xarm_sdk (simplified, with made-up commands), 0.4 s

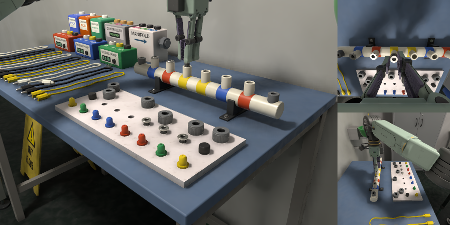R 778 -103 915, 0 0 -100, 3 -100 0, 18. Base. Camera 252 -593 1099, 62 66 -43, 72 -69 -2
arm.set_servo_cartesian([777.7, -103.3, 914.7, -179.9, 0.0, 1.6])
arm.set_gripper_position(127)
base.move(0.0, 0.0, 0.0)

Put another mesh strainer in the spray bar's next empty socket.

arm.set_servo_cartesian([777.8, -103.3, 903.9, -180.0, -0.1, 1.6])
arm.set_gripper_position(106)
base.move(-0.2, 0.2, 0.0)
